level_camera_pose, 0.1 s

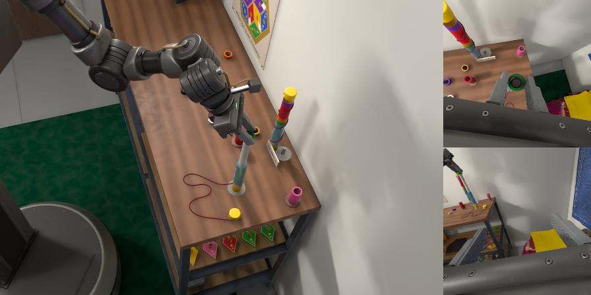R -304 1054 133, 95 13 29, 30 -2 -95, 110. L 146 944 643, 58 81 -6, -10 -1 -100, 29. Base. Camera 1218, 7 84 54, 100 -8 0
R424763283595513529530498405110 L537736411558581494490499400029 B500500500

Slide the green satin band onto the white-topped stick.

L536745411558581493490499401027
